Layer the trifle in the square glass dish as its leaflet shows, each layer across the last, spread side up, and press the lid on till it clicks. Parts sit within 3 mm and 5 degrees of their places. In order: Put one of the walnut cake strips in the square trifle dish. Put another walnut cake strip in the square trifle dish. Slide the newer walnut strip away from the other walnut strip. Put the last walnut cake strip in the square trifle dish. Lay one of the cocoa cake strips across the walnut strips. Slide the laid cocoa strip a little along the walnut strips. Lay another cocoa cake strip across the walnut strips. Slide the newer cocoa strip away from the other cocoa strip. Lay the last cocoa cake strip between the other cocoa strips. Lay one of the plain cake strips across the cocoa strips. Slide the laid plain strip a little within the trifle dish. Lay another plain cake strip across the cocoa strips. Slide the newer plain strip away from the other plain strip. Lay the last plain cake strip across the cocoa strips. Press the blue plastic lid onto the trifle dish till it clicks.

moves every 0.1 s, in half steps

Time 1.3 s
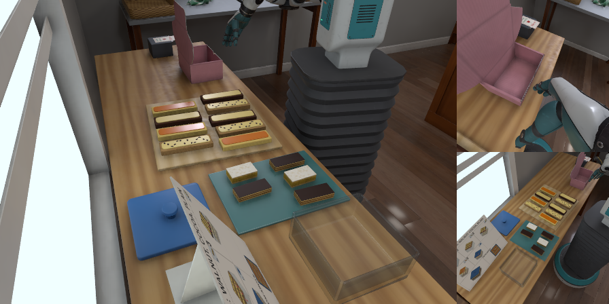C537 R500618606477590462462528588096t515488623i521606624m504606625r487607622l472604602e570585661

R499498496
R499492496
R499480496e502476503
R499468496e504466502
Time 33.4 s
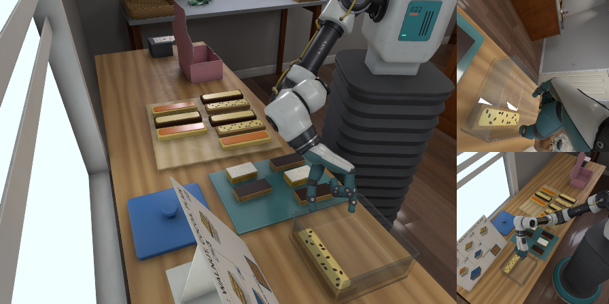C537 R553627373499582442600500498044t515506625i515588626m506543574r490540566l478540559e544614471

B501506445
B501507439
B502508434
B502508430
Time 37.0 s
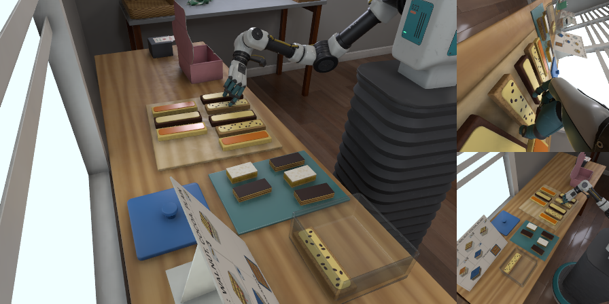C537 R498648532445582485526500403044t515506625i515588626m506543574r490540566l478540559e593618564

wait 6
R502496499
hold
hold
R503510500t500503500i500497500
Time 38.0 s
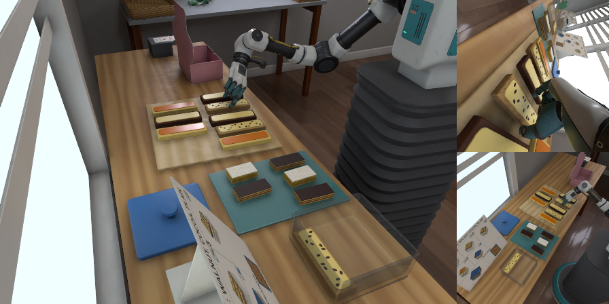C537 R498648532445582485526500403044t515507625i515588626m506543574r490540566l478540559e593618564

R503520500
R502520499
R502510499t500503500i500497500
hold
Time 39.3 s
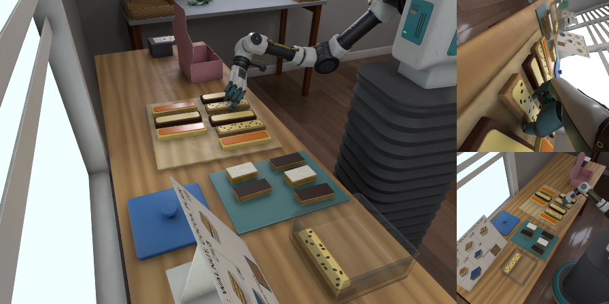C537 R498651532445582485526500403033t515515625i515582626m506543574r490540566l479540559e594619563

R505418496500494500500t500504499i500495499m500500497r500500497l500500497
R512400493500488500500t500504500i500496500m500500497r500500497
R523406491500476500500i500496500m500500497r500501498l500501498
R526436488500474500500t500503501i500496501m500500504r500500504l500499503
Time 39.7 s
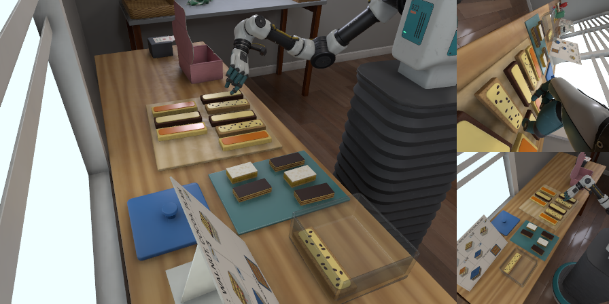C537 R500634531447582481534500406025t515520624i515576625m506543569r490540562l478540556e590614568

R517470493500484500500t500503500i500496500
Rt500504500i500496500
Rt500504500i500495500
Rt500504500
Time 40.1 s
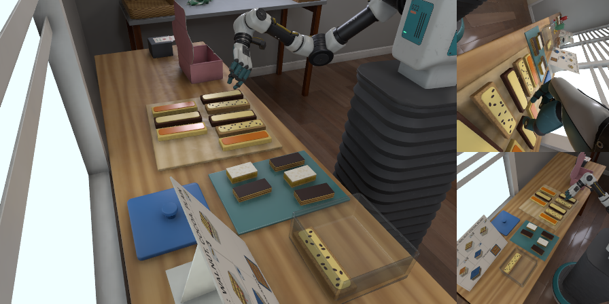C537 R502630531448582477541500409018t515524624i516571625m506543574r490540566l478539559e589613568

R503496498t500504500i500496500
Rt499504500i499495500
Rt499504500i499495500
Rt500504500i500495500
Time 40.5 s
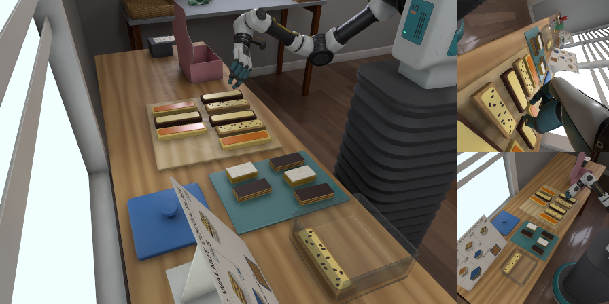C537 R503630530448582477541500409011t515529624i515565626m506543574r490540566l478539559e589613568

Rt500504500i500494500
Rt500504500i501494500
Rt500504500i501494500
Rt500504500i501494500
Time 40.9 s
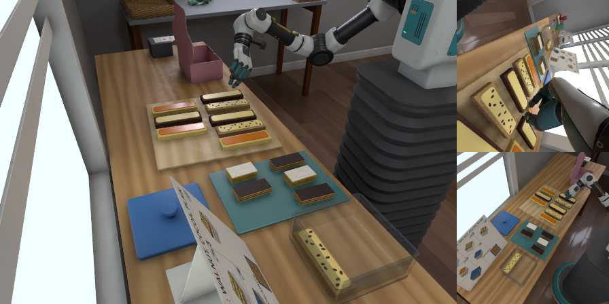C537 R503630530448582477541500409002t515534624i516558626m506543574r490540566l478539559e589613568

Rt500504500i501494500
Rt500504500i501494500
Rt500505500
R500502500500502500500t500489500i498513499
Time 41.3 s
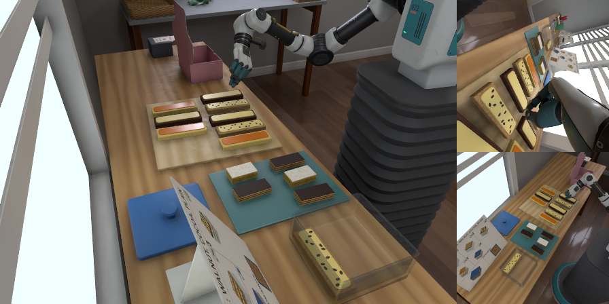C537 R503630530448582477541500409000t515538625i517552626m506543574r490540566l478539559e589613568

R496510501500506500500t500476500i498527500
R494518502500508500500t500469500i498534500
R494520502500510500500i500524499
R493520500501510502500i500511499
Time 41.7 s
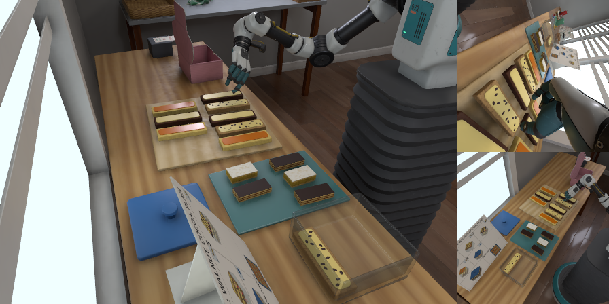C537 R501634531447582480536500407039t515510625i515584626m506543574r490540566l478539559e590614568

R493522500501510502500
R493522500500510500500
R494522502500510500500
R496520501500508500500
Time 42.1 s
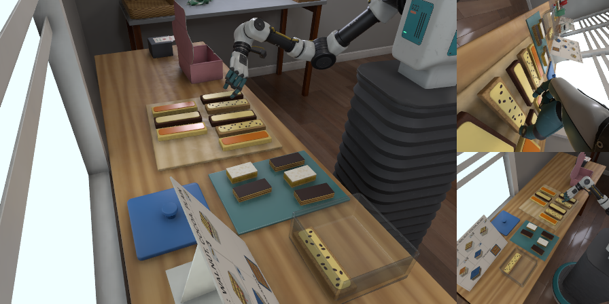C537 R499639532446582483529500404045t515506625i515587625m506543574r490540566l478539559e592616566

R498522501500506500500
R500522500
R500524500
R500524497501502502500
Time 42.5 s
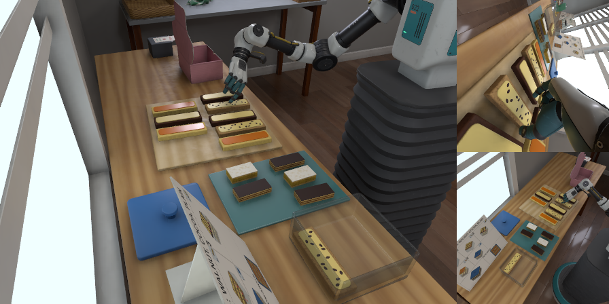C537 R498644532446582485527500404045t515506625i515587625m506543574r490540566l478539559e593617565

R502522499
R502514499
R502504499
hold
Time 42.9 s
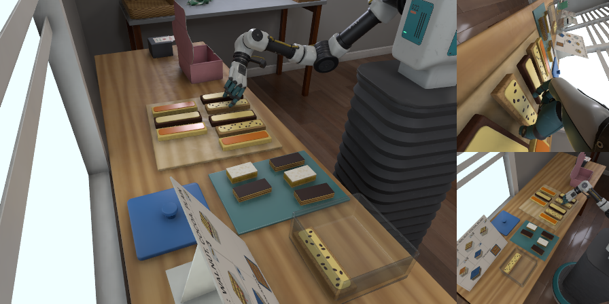C537 R498648533445582486526500403045t515506625i515587625m506543574r490540566l478539559e593618564

hold
R503510498t500504500i500495500
R505522496499500498500
R505520496i500495500
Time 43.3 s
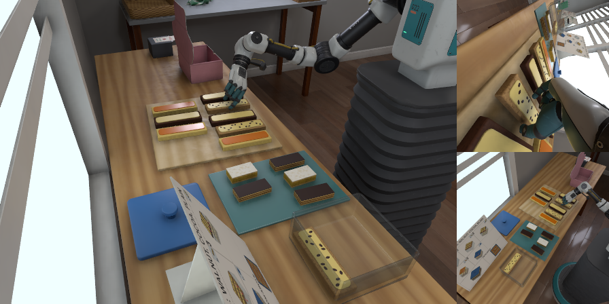C537 R498651532446583485526500403039t515509625i515583625m506543574r490540566l478539559e594619563

R503508498t500503500i500495500
R502502499t500503500i500495500
Rt500503500i500495500
Rt500503500i500501500
Rt500499500i500499500
Rt500503500i500495500m500500499r500500498l501501499
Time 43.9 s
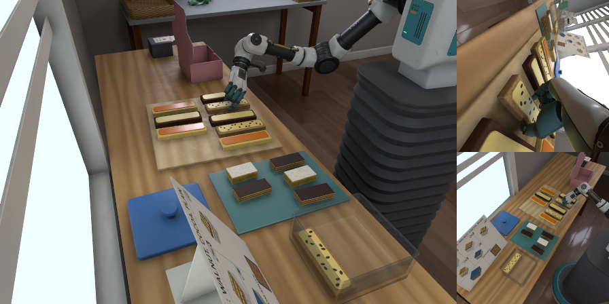C537 R498652532446583485526500403035t515512625i515579625m506543574r490540566l478539559e594619563

Rm500500497r500500497l501501498
Rt500505500r500500497l501500497
Rt500506499i500495499m500500497r500500497l500500498
Rm500500497l500500498
R502492499m500500497r500501498
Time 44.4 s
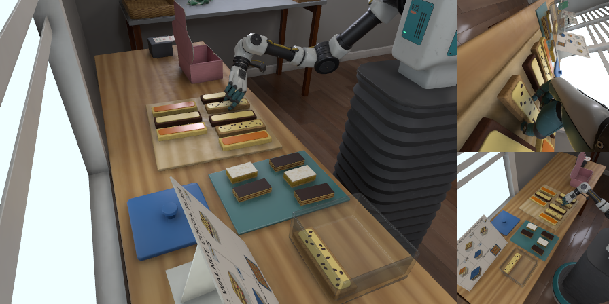C537 R498652532446583485526500403033t515513624i515577625m506543570r490540562l479539556e594619563

R503474498i501495500l500501499
R503450498
R506418495500494500500
R512398493500488500500
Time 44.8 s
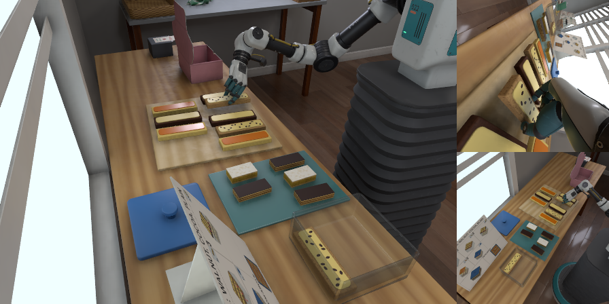C537 R499644532446583484527500404031t515513624i515576626m506543568r490541561l479540555e593617565

R523404491500476500500
R534428485500466500500
R537454483498462501500
R537472483500462500500
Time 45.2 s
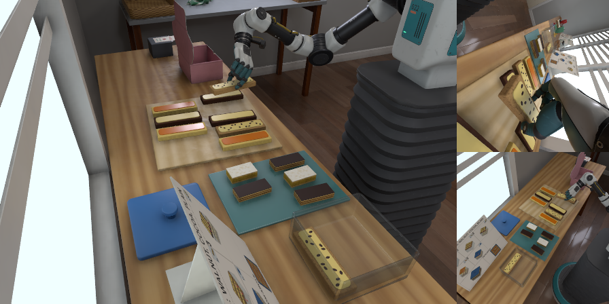C537 R504629529450582474546500411031t515514624i515576626m506543568r490541561l479540555e589612569

R529488486500468500500t500505500i500495499r499501499
R522494489500476500500
R512496493
hold
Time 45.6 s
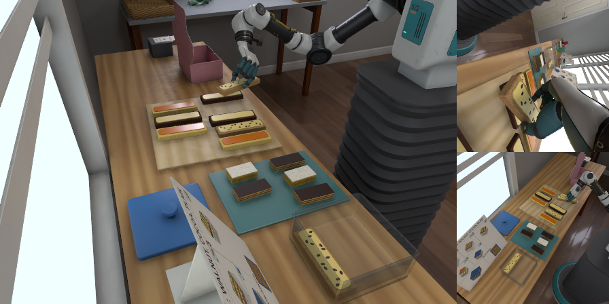C537 R509627527455582466560500420030t515514624i515575625m506543568r490542560l478540555e587612568

hold
hold
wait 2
R502496496
hold
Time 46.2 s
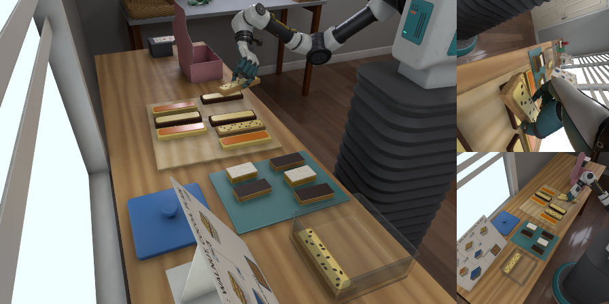C537 R509627527455582466560500420030t515514624i515575625m506543568r490542560l478540555e587612568

hold
hold
B500500502
B500500507
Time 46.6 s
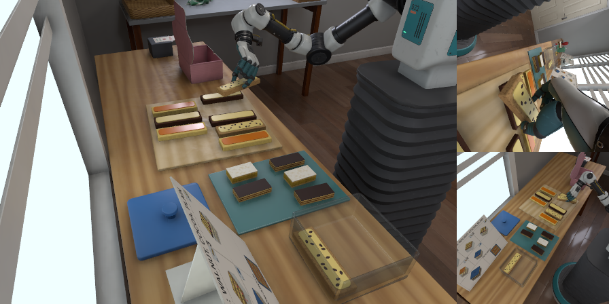C537 R509627526455582465561500421030t515515624i515574625m506543568r490542560l478540555e587612568

B500500515
B500500524
B500500532
B500500539
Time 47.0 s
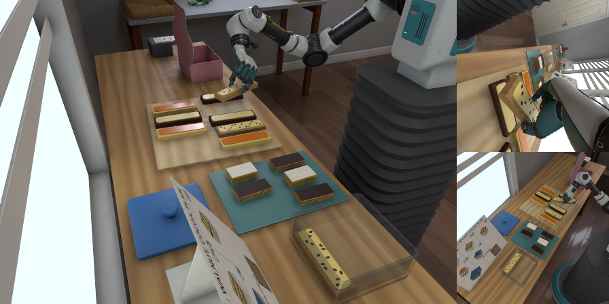C537 R506627515458582462567500426030t515515624i515574625m506543568r490542560l478540555e582612563

B500500546
B500500553
B500500560
B500500566
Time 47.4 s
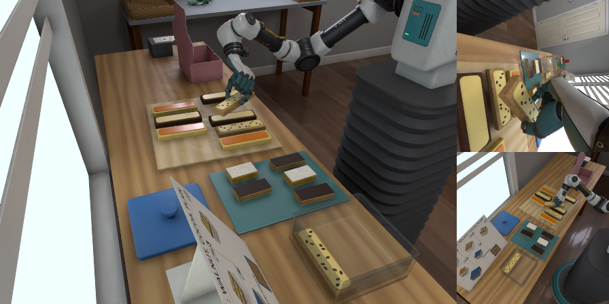C537 R504627492465582455578500438030t515515624i515574625m506543568r490542560l478540555e571612552

B500500570
B500501574
B500501578
B500500581
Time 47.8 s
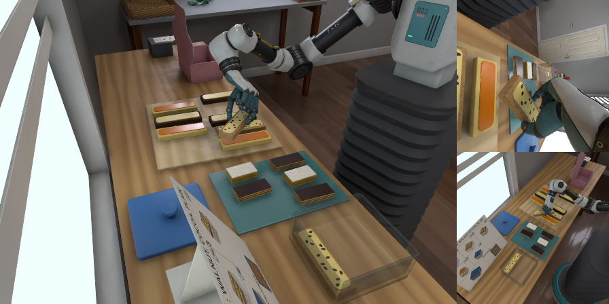C537 R507627459476582449590500457029t515515624i515574625m506543568r490542560l478540555e560612534

B500500582
B500500584
B500500584
B500500585
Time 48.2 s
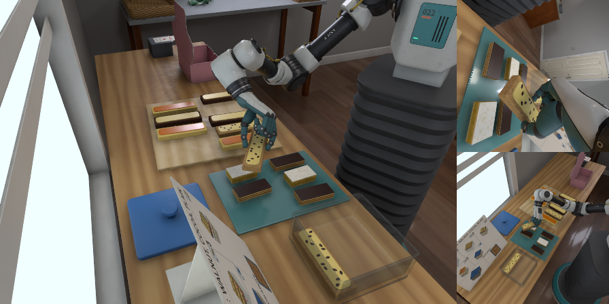C537 R519627425489582444598500481029t515515624i515574625m506543568r490542560l478540555e551612511

B500500581
B500500579
B500500576
B500500573
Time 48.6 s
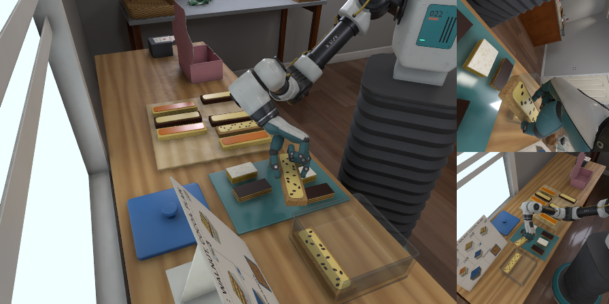C537 R538627397502582443600500504029t515515624i515574625m506543568r490542560l478540555e549612488

B500500568
B500500564
B500500558
B500501550
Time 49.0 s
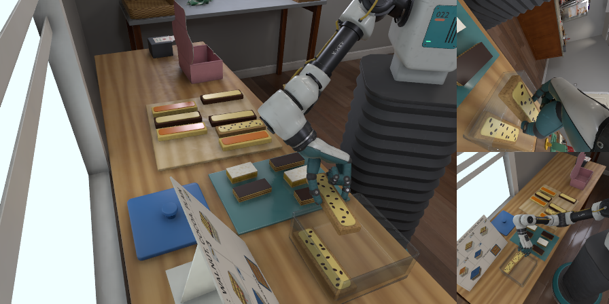C537 R557628379513582445597500522029t515515624i515574625m506543568r490542560l478540555e552612469

B500501543
B500500537
B500500529
B500500521
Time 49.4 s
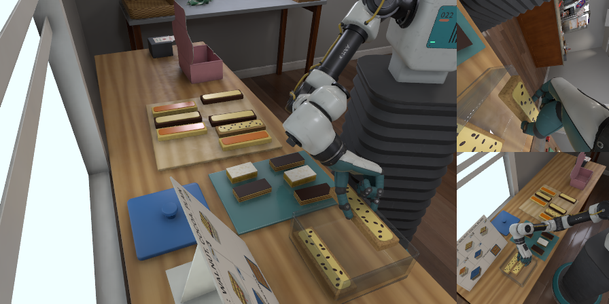C537 R569627370518582446595500532029t515515624i515574625m506543568r490542560l478540555e555612458

B500500513
Rt499505500
hold
hold
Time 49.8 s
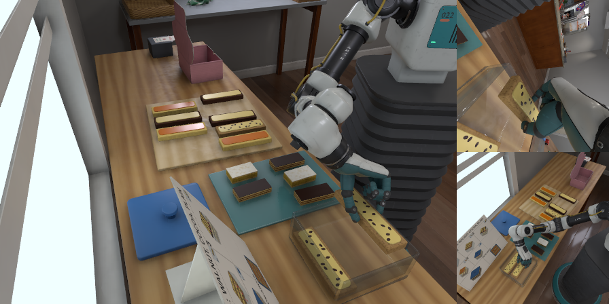C537 R571627369519582447594500534029t515515625i515574625m506543568r490542560l478540555e555612456

hold
R507518502
R510542503498502501500
R508568504
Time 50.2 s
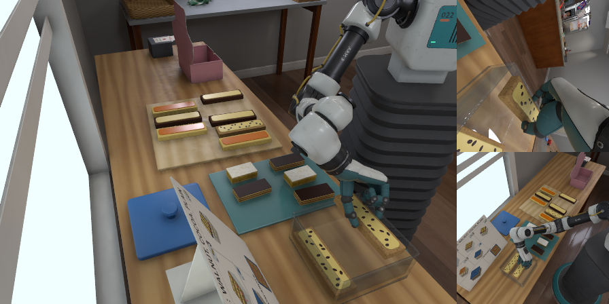C537 R571632369519582446594500533029t514515625i515574625m506543568r490542560l478540555e557613457

R504578502
R501580502
R502574503
R502552503
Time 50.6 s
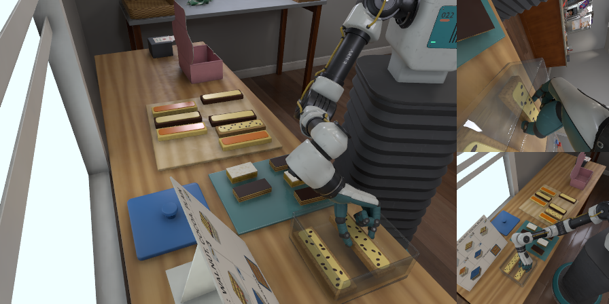C537 R572650369519582446594500533029t514515625i515574625m506543568r490542560l478540555e562618459

R502534503
R503514500
hold
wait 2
Rt500502500i500498500
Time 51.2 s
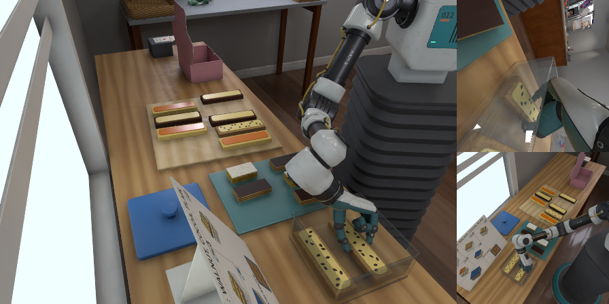C537 R572653369518582446594500533030t514515625i515575626m506543568r490542560l478540555e563619459

Rt500501500i500500501
Rt500498500i500502500
Rt500496500i500504500
Rt500493500i500508500m500500502r500500501l500500501
Rt500495500i500507500m500500504r500499503l500499502
Rt500498500m500500504r500498503l501498503
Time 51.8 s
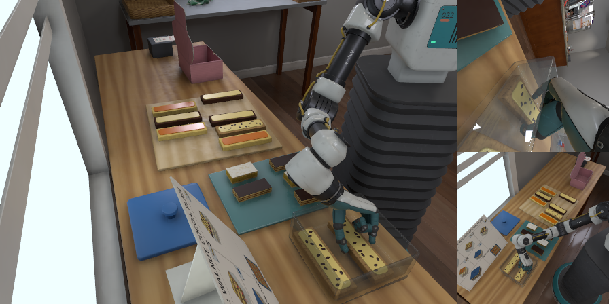C537 R572653369518582446594500533040t514509625i515583625m506543571r490541562l478540556e563619459

Rm500500503r500499503l501499503
Rm500500502
Rr500500502
R501496502500500497500t500501500l500500501
R498494501503500490500
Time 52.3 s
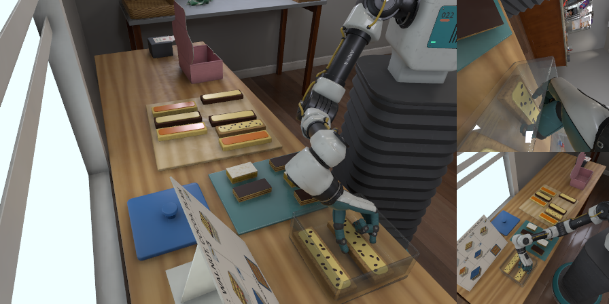C537 R572653369520582446594499533040t514509625i515584625m506543574r490540566l479539559e563619459

R496492501505500484500
R494492499509498476500
R493490498510498470500
R492488496511498467500
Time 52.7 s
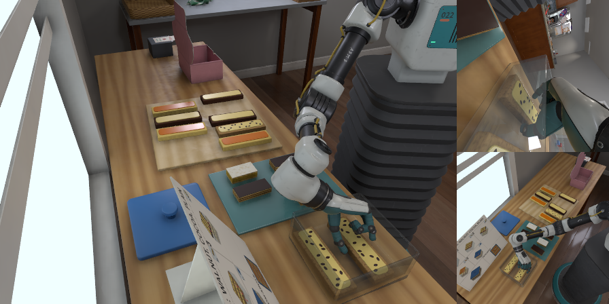C537 R571652369532581451593483533039t514510625i515584625m506543574r490540566l478539559e560615455

R494490499509500471500
R497492500507500480500
R500494500505500486500
hold
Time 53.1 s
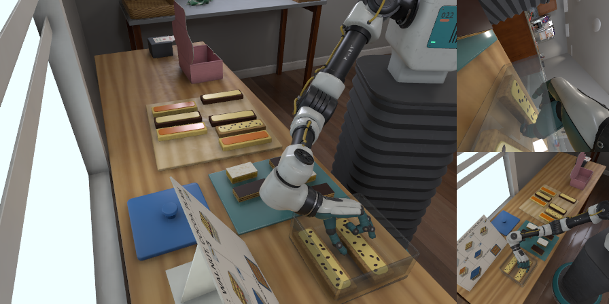C537 R570651368546577455588466532039t514510625i515584625m506543574r490540566l478539559e559611451

hold
R502496503
hold
R502496503t500504500i500494500
R505496504t500510500i500488500
R508496504t500510500i500488500
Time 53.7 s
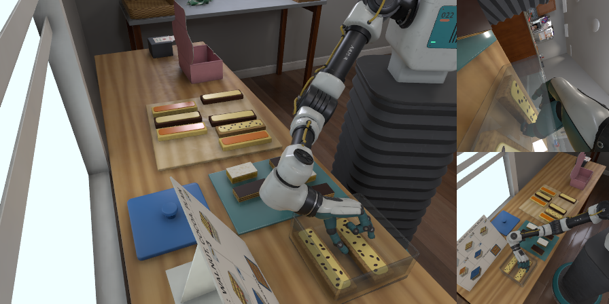C537 R570651369546577455588466532032t514513625i515578625m506543574r490540566l478539559e559611451

R511496505t500505500i500495500
R512496506t501500500i501498500
R511496505t501503499i501494499m500500499r500501498l501500499
R511496505t501504499m500500497r500500497l501500497
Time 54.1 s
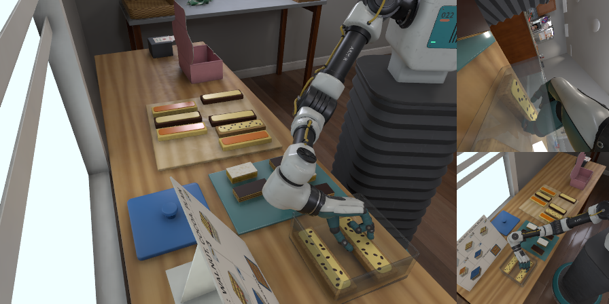C537 R572651369546577455588466532024t515518625i516571625m506543573r490540565l479539559e559612452

R511496505m500500497r500500497
R509496506501500502500t500503500i500497500m500500497r500500497l500500498
Rt500503500m500500497r500501498l500501498
R504496502t500503500i500498500m500501498r500501498
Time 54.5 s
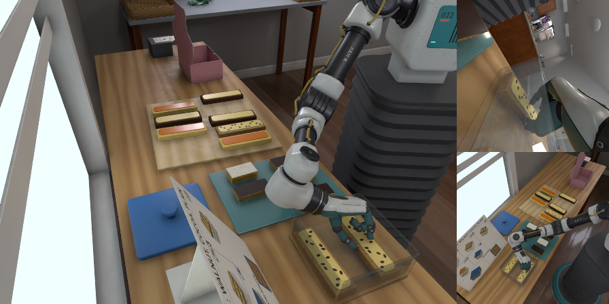C537 R573651370545577456589466532017t515522624i516566625m506543569r490540562l479539556e559613453

Ri499504500m500500505r500500504l500500504
Rm500500506
Rl501499503
hold
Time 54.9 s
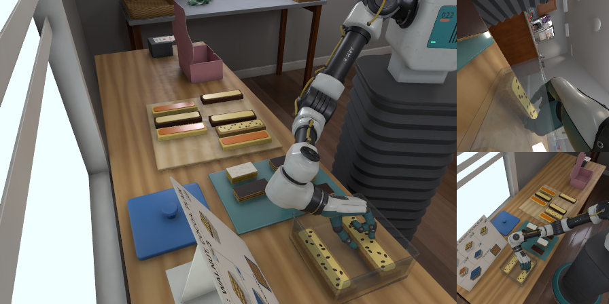C537 R573651370545577456589466532018t516524624i515570625m506543574r490540566l479539559e559613453

Rr500500501
R505496504
R508496504
Rt499500500
hold
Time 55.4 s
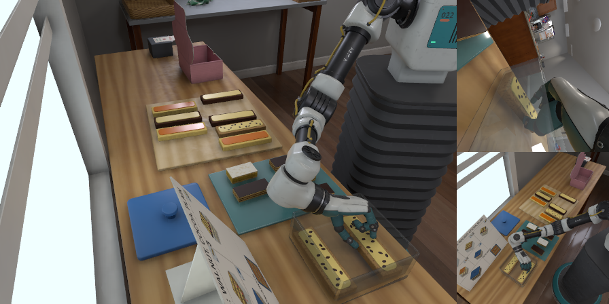C537 R574651370545577456589466532018t515524624i515570625m506543574r490540566l479539559e559613453

hold
R496480501498500501500t500493500i500507500
R489458498496500505500t500484500i500516500
R488428497495500516500
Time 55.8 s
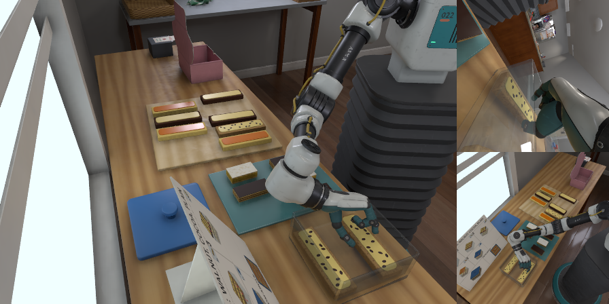C537 R572646369543578455589469532034t515513624i515581625m506543574r490540566l479539559e558612454

R490408497492500526500t500491500
R496408498490508530500
R503426498492518526500
R509452496494526519500
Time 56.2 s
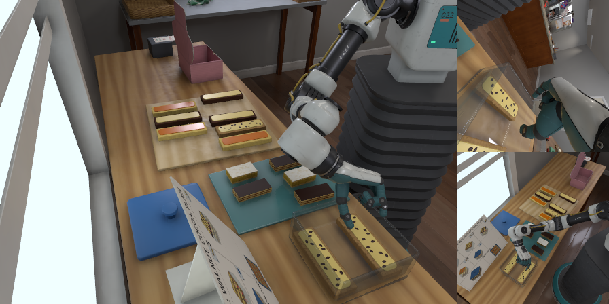C537 R571630368524582448596489526042t515508624i515586625m506543574r490540566l479539559e554611457

R514472492497532512500
R517488493497534510500
R518494494499536508500
R520496493499536506500
